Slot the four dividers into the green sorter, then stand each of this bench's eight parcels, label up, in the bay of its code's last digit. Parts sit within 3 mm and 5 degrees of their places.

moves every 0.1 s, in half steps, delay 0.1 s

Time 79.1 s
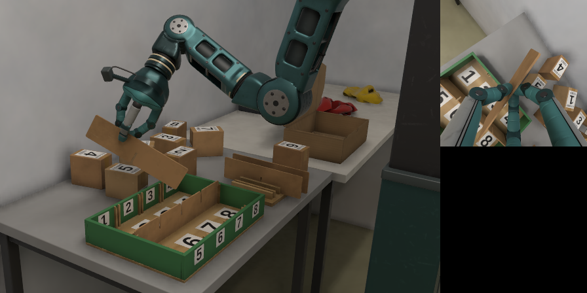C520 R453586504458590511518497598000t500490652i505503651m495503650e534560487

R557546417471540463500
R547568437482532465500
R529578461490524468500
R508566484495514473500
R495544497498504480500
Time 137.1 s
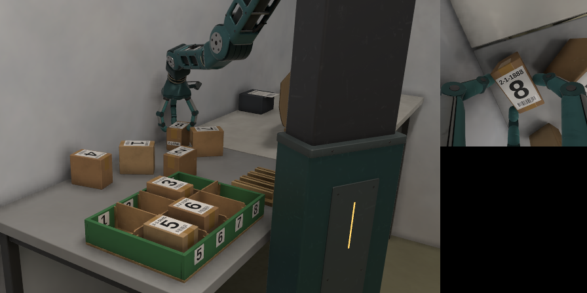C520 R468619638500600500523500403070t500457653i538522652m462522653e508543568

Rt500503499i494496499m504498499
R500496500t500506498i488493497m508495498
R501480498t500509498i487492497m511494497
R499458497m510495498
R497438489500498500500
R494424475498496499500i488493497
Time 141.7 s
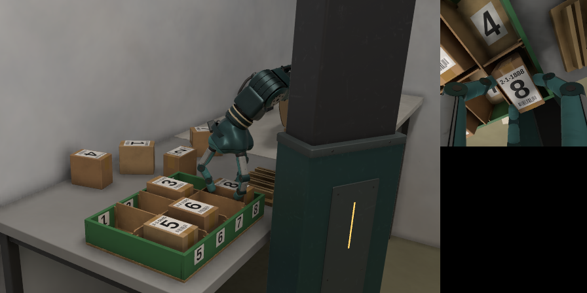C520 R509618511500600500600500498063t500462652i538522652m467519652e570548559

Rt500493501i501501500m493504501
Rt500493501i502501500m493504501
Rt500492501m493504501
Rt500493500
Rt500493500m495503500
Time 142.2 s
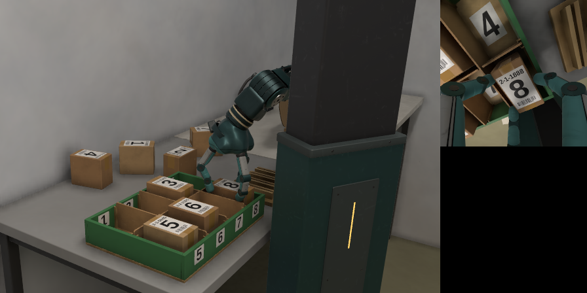C520 R509618511500600500600500498072t500457652i540523652m462522652e569548560

Rt500493501
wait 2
R496480495
R493460500500504500500
R484448518500520500500t500501500m500500501
R475448536500536500500t500498499i504503500m497502500
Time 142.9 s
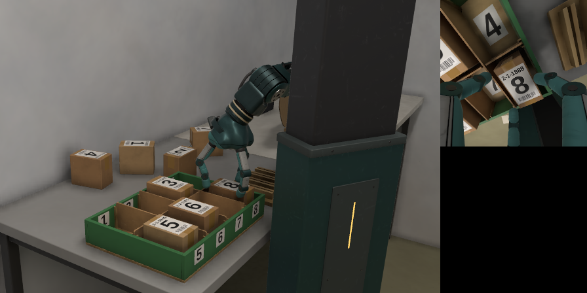C520 R509614511500600500600500497080t500450653i540523652m458524652e570548559

R467460548500544500500t500497499i506503500m496502500
R464474553500546500500t500496500
R461486558501548498500
R460492564501548498500
R460496574503548499500
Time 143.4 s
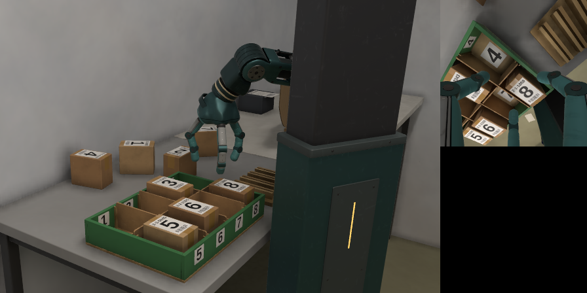C520 R501605523500600499592500460089t500447653i545526652m454527653e579551538

R461498584502548501500
R462498594502548501500
R463500604502550501500
R465500615500556500500
R471500621501562498500
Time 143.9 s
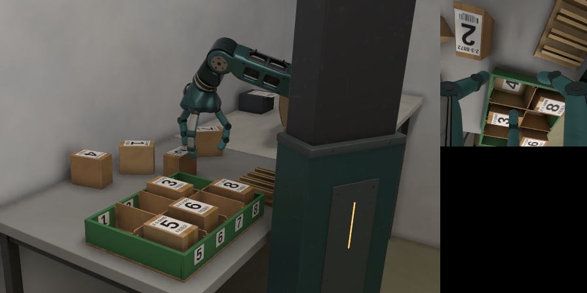C520 R490604545500600499566500425090t500447653i546526652m454527652e565558518

R477500623503572499500
R484500620503580499500
R491500620503586499500
R497498621503586499500
R506498626503584499500
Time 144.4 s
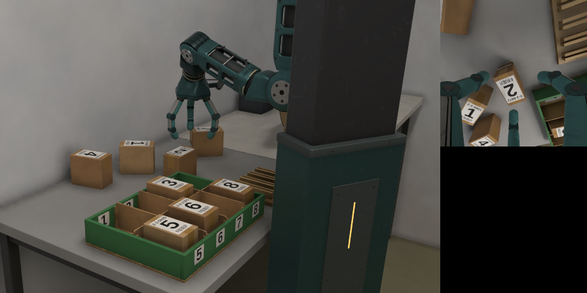C520 R484604577500600499506499400090t500447653i546526652m454527652e539562524

R511500630501580498500
R520502630501574498500
R526504627501564498500
R531510612503550499500
R531514593503536499500
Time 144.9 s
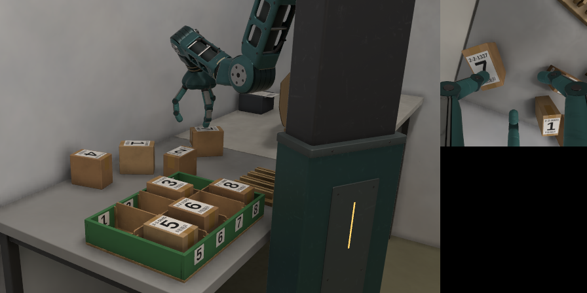C520 R488604610500600499441499419090t500447653i546526652m454527652e520557547

R521520560503520499500
R510520532503510499500
R504514509
hold
hold
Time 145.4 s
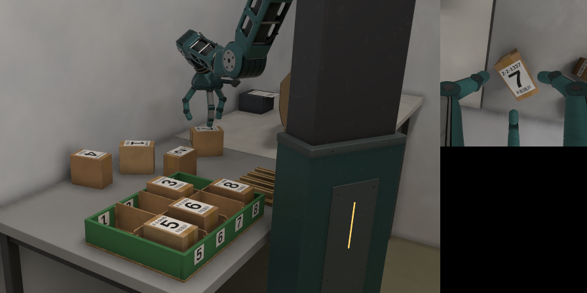C520 R493609625500600500427500431090t500447653i546526652m454527652e516552558

hold
R500516500
R500530500
R500538500
R500534500t500503500i497498500m502499500
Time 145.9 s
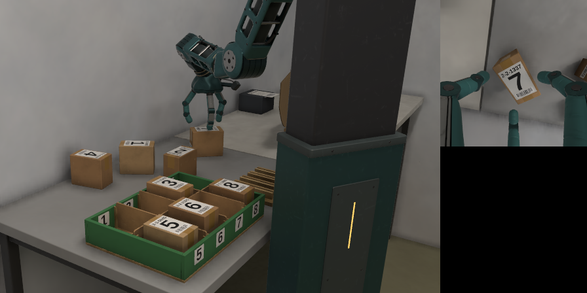C520 R493612624500600500427500431090t500447653i546526652m454527652e517552557

R500526500t500508500i493496500m507496500
R500516500t500504500i498499500m503498500
R500508500t500504500i494497500m506497500
Rt500502500i498499500m502499500
Rt500505500i496498500m504497500
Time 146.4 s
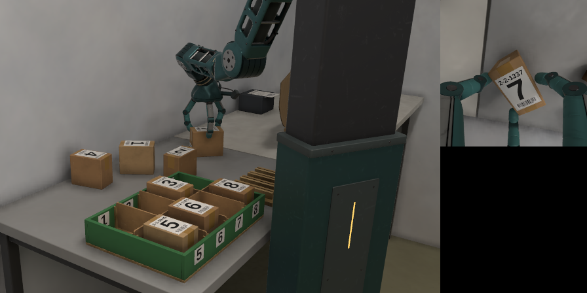C520 R493618625500600500427500431079t500452653i541524652m458524653e516552558

Rt500505500i499500500m504497500
Rt500501500
Rt500502499i495497499m503498499
Rt500505498i490494498m507496498
Rt500509498i486492497m510495497
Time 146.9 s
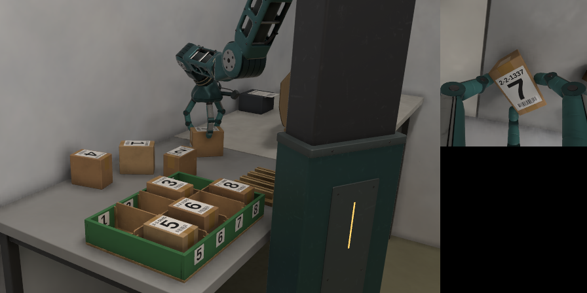C520 R493618625500600500427500431073t500456653i540523652m462522653e516552558

R500496500i488493498m510494498
R500478500
R499456497500498500500
R500428488500494500500
R501410472498490499500
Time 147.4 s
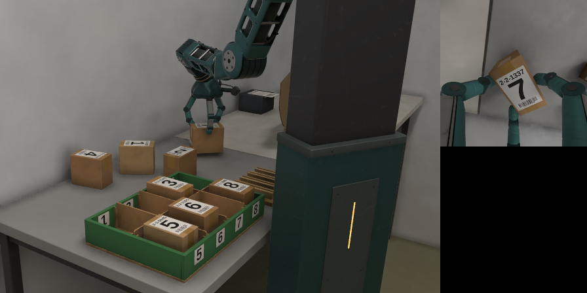C520 R493613624500600500428500431067t500460652i540523652m466520652e517552557

R501412449498486499500
R501426427500482500500m506496499
R501448404500476500500i488493498
R501466385498470499500t500504499
R503482372498464499500
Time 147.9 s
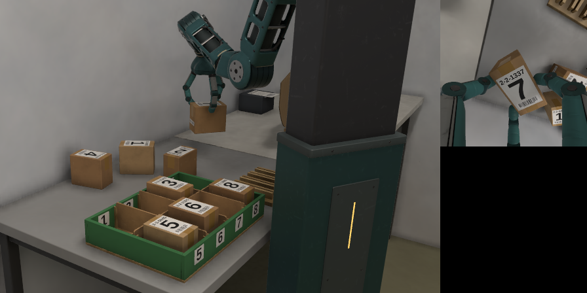C520 R493594610500600501438500421067t500460652i540523652m466520652e521557546

R503494367498458499500i489493498m506497499
R502500365498452499500
R501502366497448501500
R501502366497442501500
R501502366497436501500
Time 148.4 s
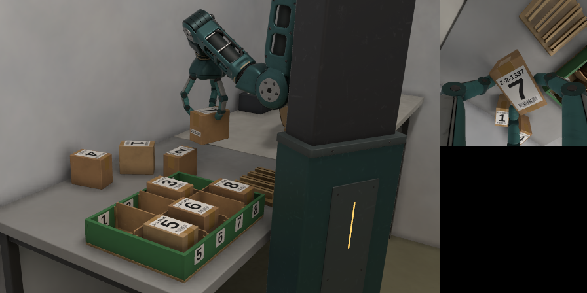C520 R494591576500600501473501404067t500460652i540523652m466520652e538562524

R502502373497432501500
R502502383497432501500
R502502392497432501500
R503502398497432501500
R504502403497432501500
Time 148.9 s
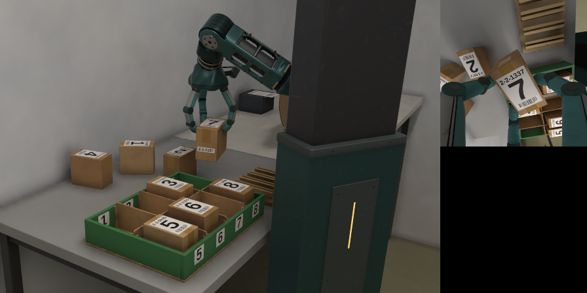C520 R495591544500600501531501405067t500460652i540523652m466520652e561559522

R505502406497432501500
R503504405497428501500
R504504403498426499500
R506506397498422499500
R507510391497420501500
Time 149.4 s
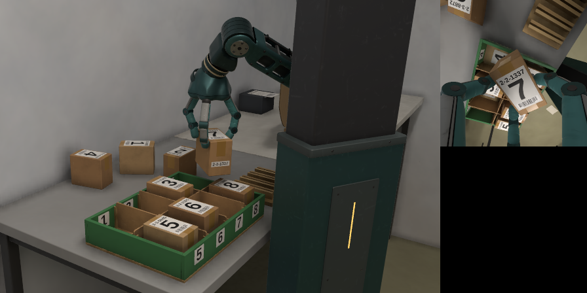C520 R497591519500600501581500442067t500460652i540523652m466520652e565557539

R508520394497426501500
R509530407498438499500
R507536436498460499500
R502532466497480501500
R501520487
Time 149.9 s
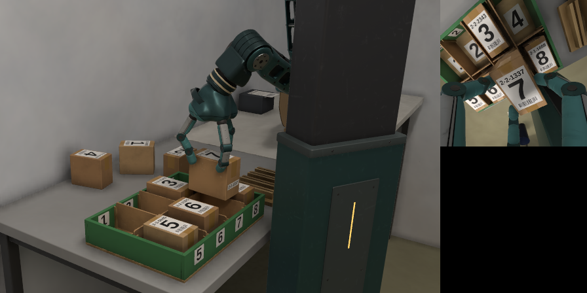C520 R499597496500600501600500496067t500460652i540523652m466520652e555558545

hold
R500502500
hold
R500504500
R498518499501500498500
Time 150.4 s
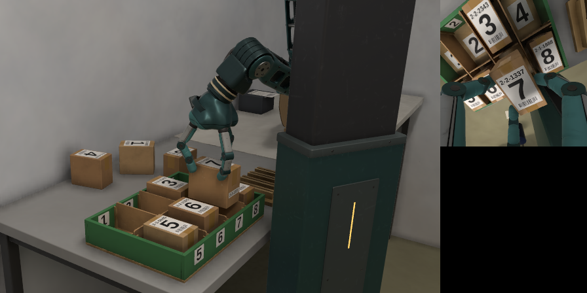C520 R499599494500600500600500498067t500460652i540523652m466520652e555558546

R499536497
R499550497501500498500
R500556500
R500552500
R500544500
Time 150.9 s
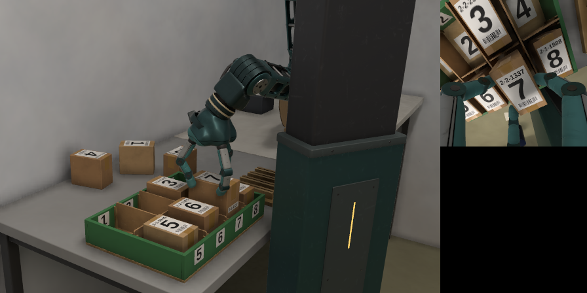C520 R499609494501600501600499498067t500460652i540523652m466520652e555558546

R500530500
R500518500m505497499
R500508500t500501500i492495499m502499499
Rt500496501i498499500m497502501
Rt500492501i502501500m493504501
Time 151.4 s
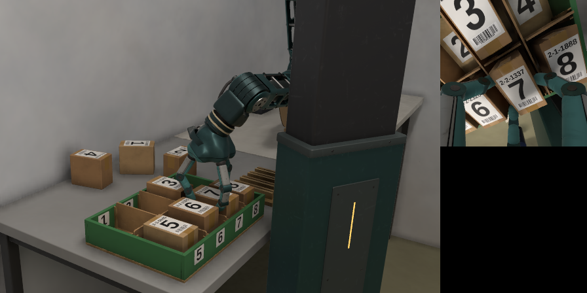C520 R499617494501600500600499498067t500460652i540523652m466520652e555557546

Rt500492501i502501500m493504501
Rt500494500m493504500
Rt500498500m497502500
Rm499500500
Rt500501500
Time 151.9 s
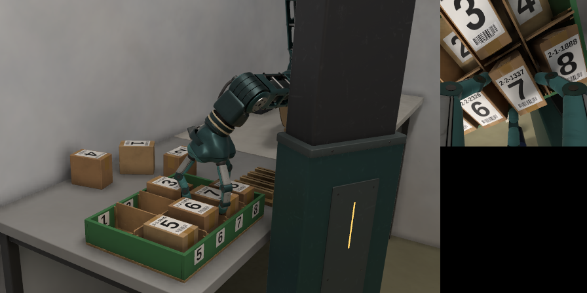C520 R499617494501600500600499498080t500451653i542524652m458524653e555557546

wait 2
R500480500
R498460506500502500500
R491448532500516500500
R485448566502534501500t500503500i498499500m502499500
R480462589502552501500i497498500m503498500
